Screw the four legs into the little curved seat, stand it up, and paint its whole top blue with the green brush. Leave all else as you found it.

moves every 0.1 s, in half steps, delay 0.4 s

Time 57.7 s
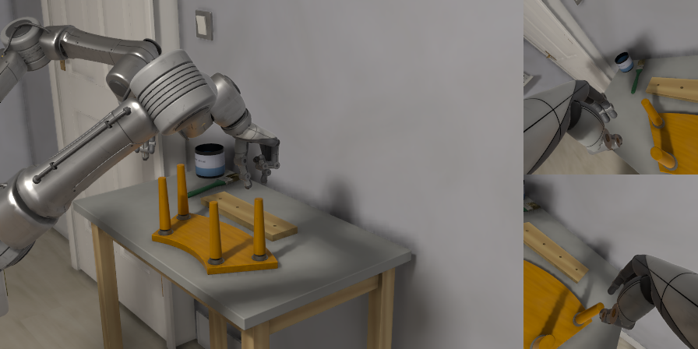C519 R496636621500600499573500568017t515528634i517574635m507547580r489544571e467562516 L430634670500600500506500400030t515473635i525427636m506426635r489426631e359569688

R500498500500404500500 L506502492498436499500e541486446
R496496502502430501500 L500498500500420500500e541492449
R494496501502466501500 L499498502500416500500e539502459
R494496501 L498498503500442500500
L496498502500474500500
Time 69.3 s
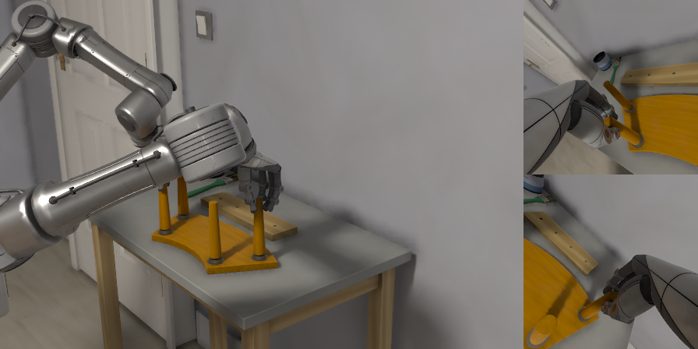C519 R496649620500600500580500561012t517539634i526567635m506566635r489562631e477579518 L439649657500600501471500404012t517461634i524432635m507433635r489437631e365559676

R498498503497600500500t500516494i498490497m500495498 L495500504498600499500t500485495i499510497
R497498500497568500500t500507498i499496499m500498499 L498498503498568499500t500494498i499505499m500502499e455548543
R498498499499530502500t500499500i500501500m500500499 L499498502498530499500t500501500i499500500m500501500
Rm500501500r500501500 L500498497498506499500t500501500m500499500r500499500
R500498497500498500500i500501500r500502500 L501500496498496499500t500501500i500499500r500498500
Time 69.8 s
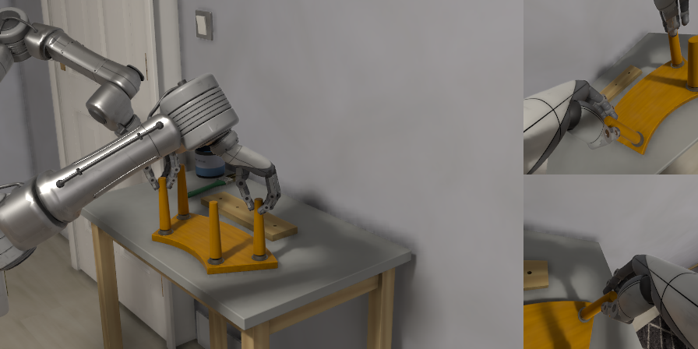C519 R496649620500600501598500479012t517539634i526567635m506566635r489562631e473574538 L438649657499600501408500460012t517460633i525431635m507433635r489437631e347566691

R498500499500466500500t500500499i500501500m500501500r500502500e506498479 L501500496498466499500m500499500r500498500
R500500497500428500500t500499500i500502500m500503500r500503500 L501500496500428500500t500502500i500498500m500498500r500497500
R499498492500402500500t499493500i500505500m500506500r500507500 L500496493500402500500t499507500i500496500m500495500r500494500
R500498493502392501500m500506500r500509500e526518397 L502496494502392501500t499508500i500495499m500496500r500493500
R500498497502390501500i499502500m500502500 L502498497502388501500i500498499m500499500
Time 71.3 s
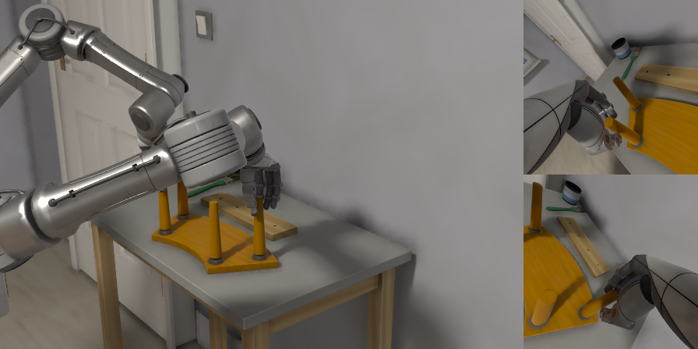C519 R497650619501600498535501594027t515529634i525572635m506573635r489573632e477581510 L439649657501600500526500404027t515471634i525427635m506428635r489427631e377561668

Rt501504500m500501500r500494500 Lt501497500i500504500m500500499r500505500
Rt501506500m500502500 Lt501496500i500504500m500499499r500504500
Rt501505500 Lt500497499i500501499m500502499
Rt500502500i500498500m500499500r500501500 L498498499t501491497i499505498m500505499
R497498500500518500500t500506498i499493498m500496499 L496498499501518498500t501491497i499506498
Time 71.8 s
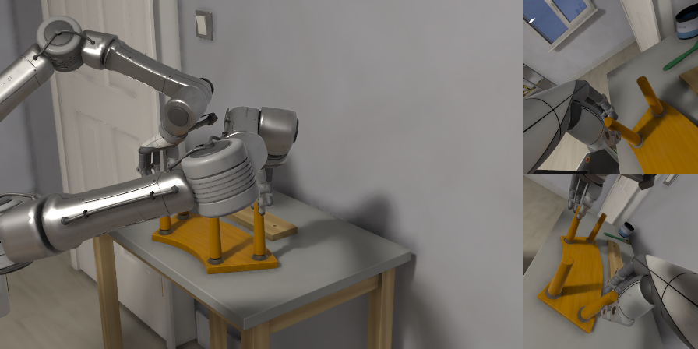C519 R497650620500600500477500597019t516533635i525569636m506567635r489565632e482593512 L440649657500600500576500435017t516466634i525432635m506433636r489435632e385566665

R497498500498552499500t501514495i499489497m500494498 L496498499501552498500t501489497i499507498
R496498499500582497500t502520492i498487496m500494498 L496498499500582500500t501488496i499508498m500504499
R493496500501594498500t502519493m500494498 L496498499500594500500t501485495i499509497m500505498e462472514
R493498500503596500500t502519493i498486496m500493498r500499500 L496498499500596500500t501482494i498511496m500506498
R493498502501600498500t501519493i498486495 L496498499500600500500t501482494
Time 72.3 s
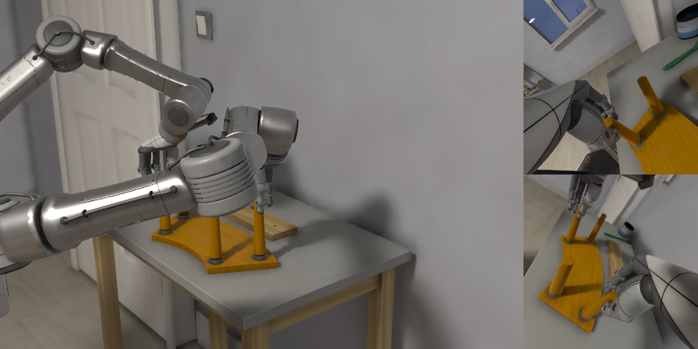C519 R497650620500600499485501599014t516538634i525568636m506568635r489562632e481591510 L440649657500600501570500429014t516463634i525433635m507435635r489439632e383565665

R495498504501604498500t501519492m500493497 L497498500500604500500t501482494
R496498505501608498500t501519492 L496498502498608499500t501482493e422496556
R496498505498610499500t502520493e493476595 L496498502498610499500t501482493
R496496505498612499500t502520493i498487496m500494498 L496498499500610497500t501482493
R496496505498610499500t502520493 L497498500500608497500t501483493
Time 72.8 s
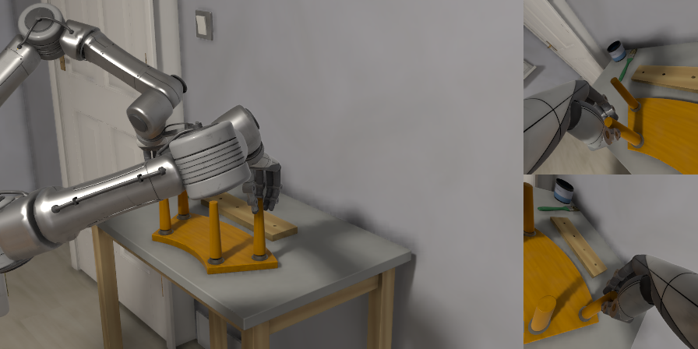C519 R496650620499600499556501583012t517539634i525567636m506568636r489562632e479585510 L439649657500600500503500400013t516463634i525434635m507435635r489439632e374559670

R498496503498608499500t502520493e480484615 L497498500500606500500t501483494e418552576
R498498503497606500500t501518494i498488496m500494498 L497498500500604500500t501484495i499510497
R499498502496576499500t500508497i499495498m500497499 L497498500498574499500t500493498i500505499m500503499
R497498500497536500500t500500499i500501500m500501500 L499498502497534498500t500500499i500499500m500499500
R498498496t500499500r500501500 Lt500501500r500499500
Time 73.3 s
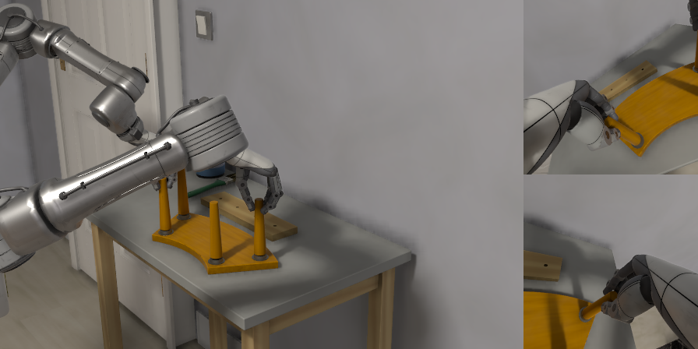C519 R496650620499600501600501502012t517539634i525567636m506567635r489562632e477581531 L439650657500600500420500441013t516463633i525434635m507435635r489439632e352563686

R499498494500500500500 L498498496499498502500i499499500m500499500
R499498494498470499500t500499500i500501500m500501500r500502500 L498500496499468502500i500499500m500499500r500498500
R499498494500430500500t500499500i500502500m500502500r500503500e515502441 L498500496499430502500t500501500i500498500m500498500r500497500e548450453
R499498492500402500500t499494500i500505500m500506500r500507500 L499498494500402500500t499504500i500495500m500494500r500494500
R499498492502394501500t499493500m500506500r500510500 L502496494503392500500t499505500i500495500r500492500
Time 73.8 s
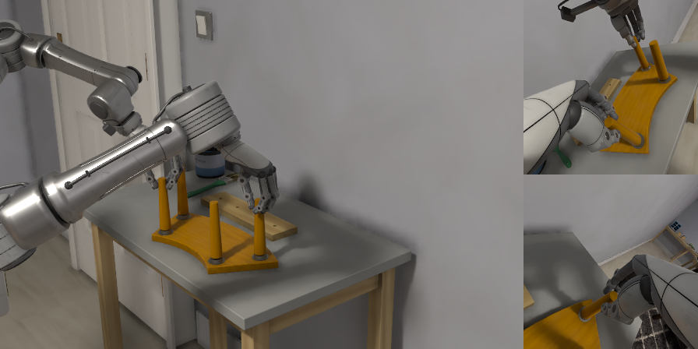C519 R496650621500600500587501450015t516537634i525569636m507569636r489562632e474579546 L439649657501600501401501489016t516465633i525432635m507434635r489438632e342572696

R498498496502390501500t499494500i500502500m500503500e519524396 L502498497503390500500t499505500i500497500r500492500e598460421
R500500497502390501500m500499500 L501500498502390501500i500501500
R500498497502390501500 L501498498502388501500
R500498497502390501500m500498500e504524425 L500498500502388501500i500501500e590504435
R501496498503394500500i500499500 L500498500502392501500
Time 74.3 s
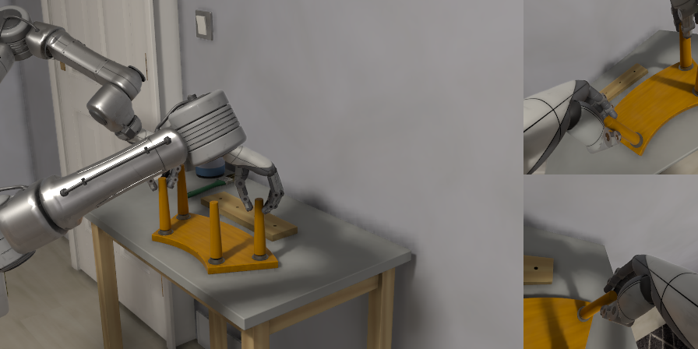C519 R496649620500600499600500507026t515532634i525573636m507574636r489570632e477581530 L439649657500600499424500435025t516468634i525427635m507428635r489432632e353562686

R501496498504398501500 L500498500502398501500
R502496501503404502500t500503500i500495499m500497499r500496500 L499500502502404501500t500499501i500503500m500503500r500503500
R500496503502408501500t501505500i500493499m500494499r500494500e520552510 L499500502500406500500t500497501i500505500m500505500r500506500e551532479
R498496503502412501500m500495500r500494500e529578525 L499500502500412500500t501496500i500505500m500505500
R497498500502440501500t501504500i499500500m500496500r500494500 L499498502500442500500t501495500i500505500m500505500r500506500
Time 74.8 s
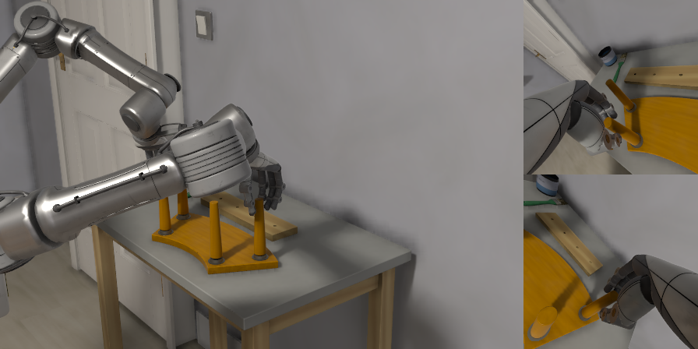C519 R497650620500600498551501586028t515529634i525573636m506573636r489574632e479586510 L439649657501600499509499400028t515471634i525428635m507427635r489427632e374559669

R496498499502472501500t501504500m500501500r500494500 L497498500499476502500t501495500i500501500m500505500r500506500
Rr500495500 Lt501496500i500499500m500501500r500506500
Rt501504500m500502500 Lt501495500m500500499
Rt501504500 Lt500497499i500504499m500503499r500502500
Rt500504498i500497499m500498499r500502500 Lt501490496i499510497m500506498
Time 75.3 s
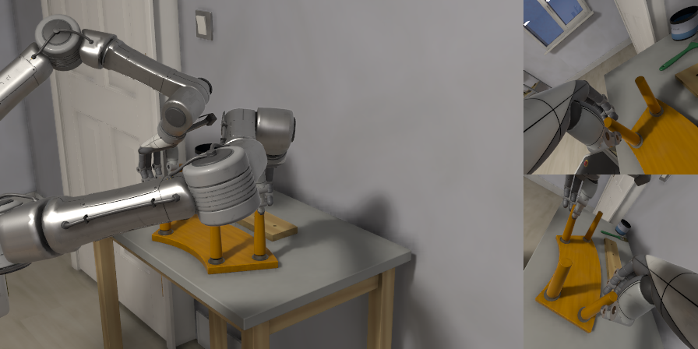C519 R498650620500600500479500598017t516534634i525568635m506567635r489566632e483597511 L440650657501600500575500434019t516467634i525433636m507432636r489433632e385566665

R497498500499518502500t501509497i500493498m500496499 L497498500500518500500t501487495i498512497m500507498
R497498500499556502500t501513495i499491497m500494498 L496498499501554498500t501487496i498510497
R496498499500586500500t501513496i499493498m500495499 L496498499501584498500t501486496
R492498501501598498500t501514495i499492498 L494498498500598500500t501484495i499510497
R493498502501600498500t501516494i499491497m500494498 L496498499500600500500t501481493i499511496m499506497e450474523
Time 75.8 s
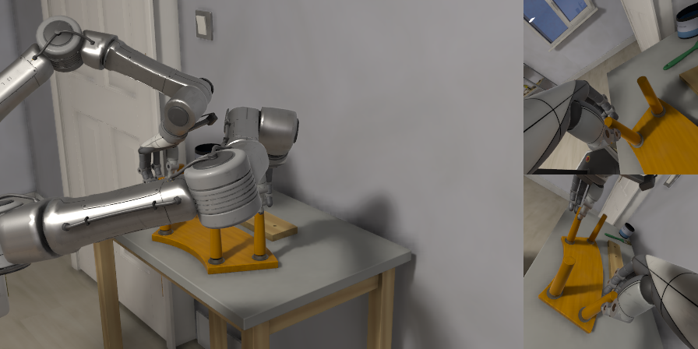C519 R497649620500600500476500597015t516538634i525569635m506570635r489562632e483598511 L440650657500600500576500435014t516463634i525433635m507434636r489439632e385566665

R493498502500604500500t501518493i498489496m500493497 L494498501500604500500t501481493i498512496m499507497
R494498505498606499500t501518494i498490497 L494498501500606500500t501481493
R495498506500610497500t501518494i498489497r500499500e501480581 L493498502500608500500t501481493e423500562
R496498505500610497500t501518493e496476598 L493498502500608497500t501481493
R496498505498610499500t501518493 L493498502500608497500t501481493
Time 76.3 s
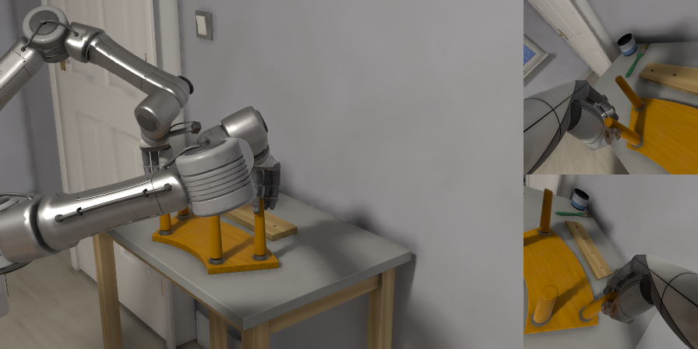C519 R497650620499600500551501586012t517539633i525567635m507569635r489564632e481591510 L440650657500600500510500400012t516462634i525434635m506435635r489439632e373559670

R499498504497610500500t501518493 L495498504500610500500t501481493
R499498504496608499500t501518493e481488614 L496498502500608500500t501482493i499513495e416554574
R498498503497602498500t501515494i499492497m500495498e473482605 L498500503498600499500t500485495i499510496m500505498
R497498500497568498500t500506498i500497499m500498499 L498498503498566499500t500494498i499504499m500502499
R498498499497528500500t500499500i500501500m500501500 L498498503498528499500t500501500i499499500m500499500
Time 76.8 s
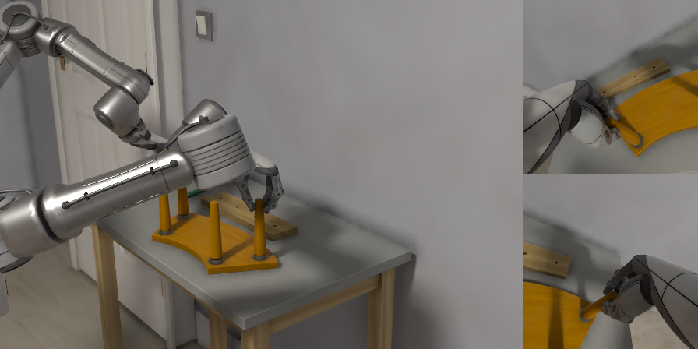C519 R496650621499600501598501517012t517539634i525567635m507568635r489563632e480587526 L439650657500600500431500428012t516462634i525434636m506435635r489439632e356561683

R501498496r500501500 Lr500499500
R500498493499496502500i499501500r500502500 L500498497498494499500i500499500m500499500r500498500
R499498494498464499500t500500499i500501500m500501500r500502500e506498472 L500498497498462499500t500501500m500499500r500498500
R499498494500424500500t500498500i500503500m500503500r500503500 L499500494499424502500t500502500i500498500m500497500r500497500
R499498492502400501500t499493500i500505500m500505500r500506500 L500498493502400501500t499507500i500495500m500494500r500493500e579444432
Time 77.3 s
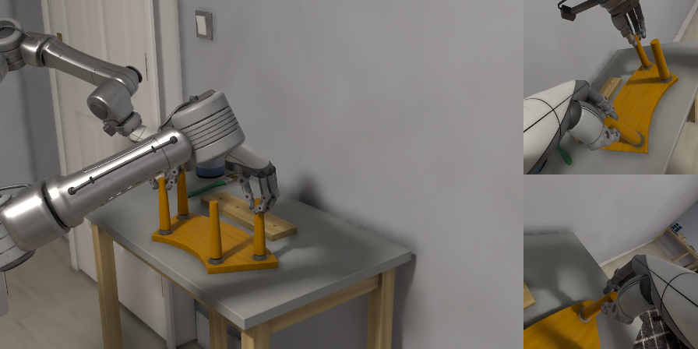C519 R496650622500600500587500451014t517538634i525568635m507569635r489563632e476584545 L439650658500600501401500488014t516463634i525433636m506434636r489439632e342571696

R500500490502392501500t499493500i500504500r500508500e519518399 L502496494502392501500i500494500m500495500r500490500
R499498494502390501500t499495500i500501500m500501500e515520398 L502496497503390500500i500497500
R500498497502390501500 L501498498503390500500i500501500m501500500
R498498499502390501500m500498500 L500500500502390501500e594494429
R500498497502390501500m500499500 L500500500502390501500
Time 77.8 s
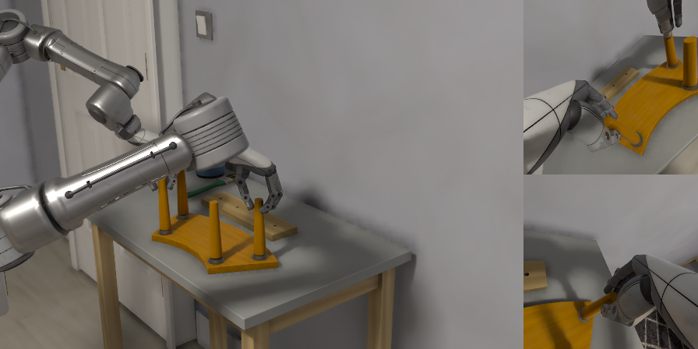C519 R496650621499600499600501492022t516534634i525572635m507572635r489567632e479584534 L438650657500600499415500447022t516467634i525429636m506430636r489435632e350564688

R500496497504392501500e499514449 L500498500502392501500
R501496498504396501500t500499500i500501500r500499500 L500498500500396500500i500501500m500501500r500501500
R502496501504400501500t500502500i500497500m500497500r500495500e508528499 L499500502500400500500t500497501i500505500m500504500r500505500
R500496503503404502500t500503500i500496500m500496500r500494500e518550519 L499500502500404500500t501496501i500506500m500506500r500506500
R499498502503418502500i500496500m500496500r500494500 L499500502499420502500t501496500i500506500m500506500r500506500
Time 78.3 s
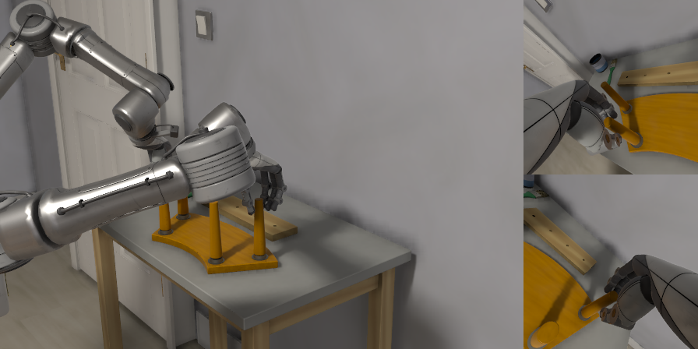C519 R497650620499600497563502577027t515529634i525573635m507573635r489573632e481589512 L439650657501600500495500400028t515471634i525427636m507427636r489427632e372559671

R496496502502450501500t500503500i500501500m500496500r500494500 L500498500499454502500t501494500i500502500m500506500r500506500
Ri500501500m500496500r500494500 Lt501495500m500501499r500506500
Rt500503500m500498500 Lt501495500
Rt500503501m500501500 Lt500498499i500503499m500504499r500503500
Rt500503501 Lt501491497i499508498m500507498r500502500
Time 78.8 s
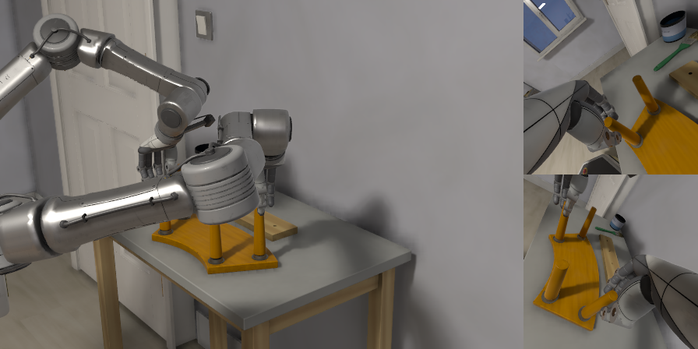C519 R498650620500600500484500599022t515531634i525570635m507569635r489567632e483597511 L440650657501600500572500430020t516468635i525432636m507432636r489433632e384566665

Rt501504500 Lt501486495i498511496m499508497
Rt500502500i500499500m500499500r500502500 Lt501483494i498512496m499509497
R496498499500516500500t501507498i499496499m500497499 L498498499500514500500t502480493i498513496
R497498498500552500500t501510497i499494499m500496499 L497498498500550500500t502480493e485480496
R497498498498582499500t501509497 L495498496501582498500t501481493i498513495
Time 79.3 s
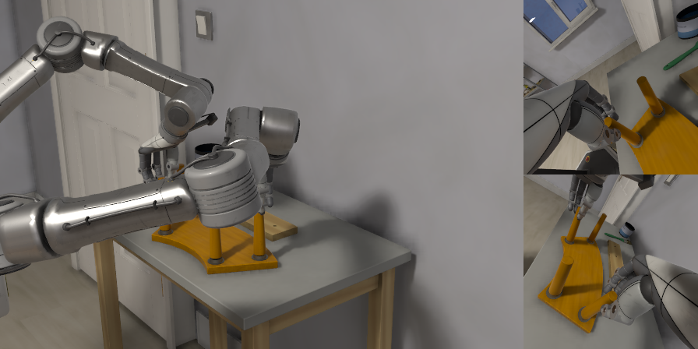C519 R497650620500600500476500597018t516536635i525571635m507568635r489561632e483598512 L440650657500600500576500435013t516463634i525434636m507433636r489440632e385567665

R494498498498596499500t501511497i499495499m500496499 L494498498501598498500t501481493m500509496
R492498501501600498500t501513496i499492498m500495498 L496500499500602500500t501481493
R493498502501604498500t501515495i499491497m500494498 L494498501500604500500t501481493
R493498502500606497500t501517494i499490497 L493498500500606500500t501481493m500508497e431484548
R493498502500608497500t501519492i499489496m499493497 L494498501500608500500t501481493
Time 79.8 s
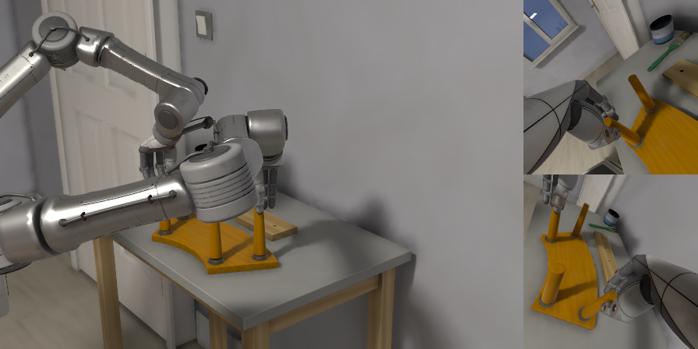C519 R497650619499600499507501600014t517538634i525569635m507567635r489563632e482593508 L440650657500600500553500415012t517462634i525434636m506434636r489440632e382563665

R495498504500610497500t501519493 L493498502500610500500t501481493
R496498505498610499500t501519493i498488496m500492497r500499500e492480607 L493498502498610499500t501481493e409524574
R496496505497610498500t501519493m500493498 L493500502498608499500t501481493
R498496503497608498500t501519493 L493498502498606499500t501481493
R498498503497604498500t501517494i499490497m500494498e475484609 L495500504498602499500t500484494i498511496m500507497
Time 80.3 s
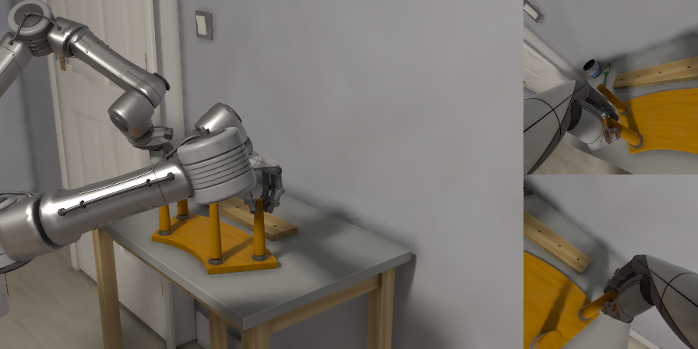C519 R496650620499600500583501555012t517539634i525569635m506567635r489563632e481589516 L439650656500600500465500406012t516462634i525435635m506434636r489440632e366558675

R497496500498572499500t500507498i500496499m500498499 L498498503498572499500t500493498i499505499m500503499
R498496499498532499500t500500499i500501500m500501500 L498498503t500501500i500501500m500501500
Rt500499500r500501500 L498498499498506499500i500499500m500499500r500499500
R501498496500498500500i500501500m500501500r500502500 L500500497498496499500r500498500
R501498498500468500500t500501500i500501500m500501500r500502500e505498476 L500500497500466500500t500501500i500499500m500499500r500498500
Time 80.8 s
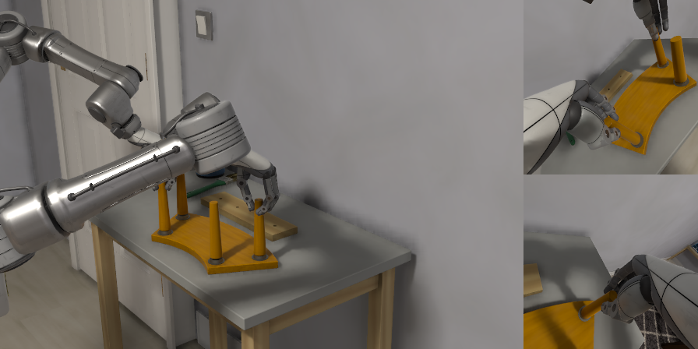C519 R496650621499600500593501465012t517539634i525569635m506566635r489562632e478585541 L438650657499600501403500474012t517462634i525434635m506434636r489440632e345568693

R500498497500428500500t500499500i500503500m500503500r500503500 L501500496499428502500t500502500i500498500m500498500r500497500
R500498493500402500500t499494499i500505500m500506499r500507500 L502496494500402500500t499507500i500494500m500494500r500493500e576444432
R502498491502394501500t499492499r500509500 L504498495502392501500i499494499m500495499r500490500
R499498494502390501500t499494500m500503500e514522395 L502496497503390500500i499497499m500497499r500491500e596462420
R500498497503390500500i500500501 L501498498503390500500
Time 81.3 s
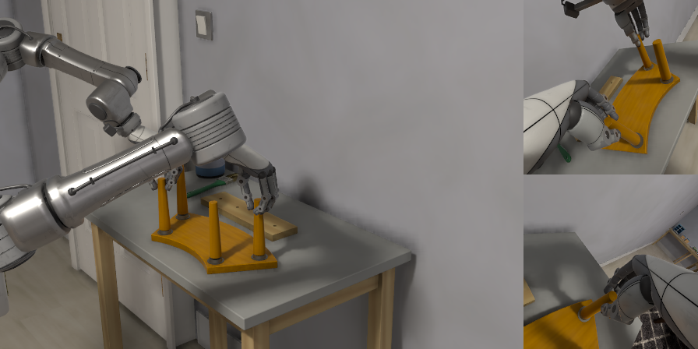C519 R496650621499600500594500465017t516536634i525571635m506568636r489564632e477583539 L438650657500600500404500473017t516465634i526432636m506432636r489438632e346567692

R498500496503390500500i500498501 L500498500502390501500i500501500
R500498497502390501500i500497500m500499500e502520428 L500498500502390501500e588506436
R501498498502394501500 L500500500502392501500m500501500
R501496498503398502500 L500498500502396501500
R500498500503402502500t500503500i500496500m500497500r500495500 L500500500500400503500t500497500i500502500m500503500r500504500e560532470
